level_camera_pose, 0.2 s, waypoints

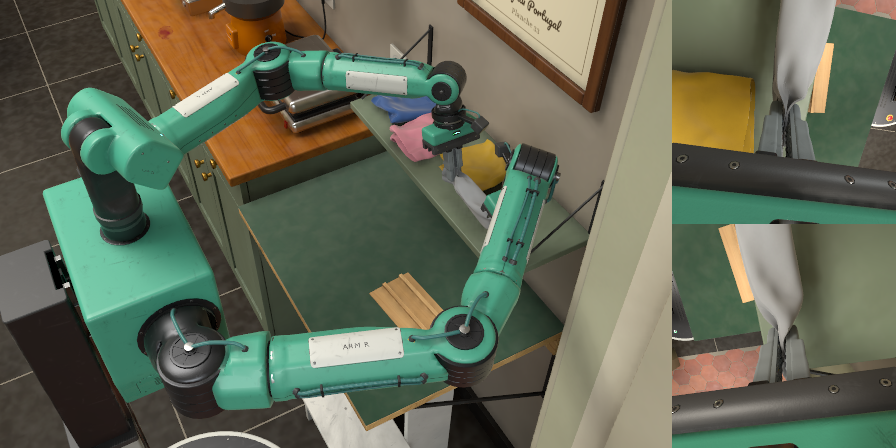R 271 1115 1037, -12 97 23, 89 1 45, 5. L 195 1113 1195, 11 97 -24, -90 -1 -44, 5. Base. Camera 1504, -4 72 69, 100 5 0
R568779509488597523589501545005 L549778549511597476410499456005 B500500500

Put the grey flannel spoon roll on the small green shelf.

R571780511488597523589500545007 L552780550511597477410500456007
